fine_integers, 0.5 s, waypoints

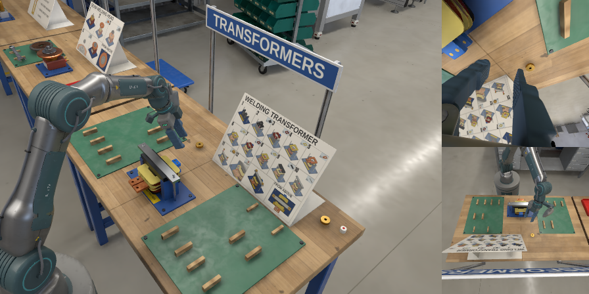R 656 257 114, 39 -9 -92, 64 74 20, 48. Base. Camera 124 -666 929, 48 61 -63, 81 -59 4
65590,25653,11359,9981,25485,827,4762,0,0,0

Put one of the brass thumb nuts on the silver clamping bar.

74553,30485,3802,2750,25052,-883,4761,-3,-8,-1
